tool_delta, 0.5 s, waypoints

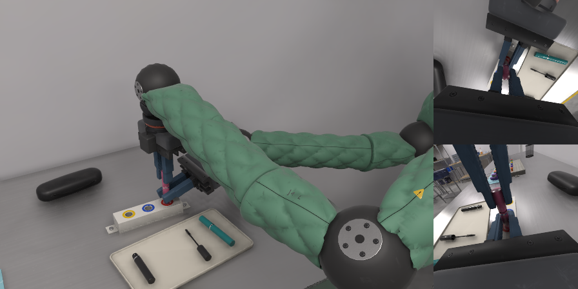R -117 598 812, -79 26 -56, -58 0 82, 14. L -116 548 813, 0 100 0, 66 0 -75, 14. Camera 649, 0 50 87, 100 0 0

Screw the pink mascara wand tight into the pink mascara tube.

R500500499500500500496 L499500500500499623496
